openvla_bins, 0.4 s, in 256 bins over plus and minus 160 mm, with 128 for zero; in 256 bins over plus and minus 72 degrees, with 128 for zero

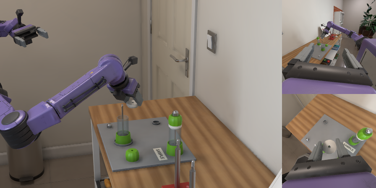R -28 21 1497, 33 49 81, 87 16 -46, 44. L -449 -233 1781, 62 33 -71, -77 42 -48, 94. Camera 1630, -1 -93 -35

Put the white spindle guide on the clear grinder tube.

107 124 150 129 145 134 93 128 128 128 128 128 128 255
